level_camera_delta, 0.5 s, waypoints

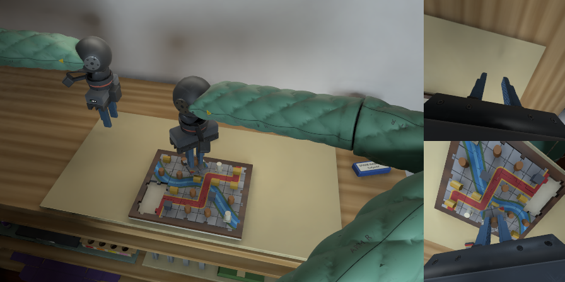R -33 644 578, 0 100 0, -86 0 -51, 16. L -286 638 734, 0 100 0, 20 0 98, 34. Camera 733, 1 70 71, 100 -2 0

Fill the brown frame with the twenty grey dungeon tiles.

R402513456499411500484 L499500500500500500500
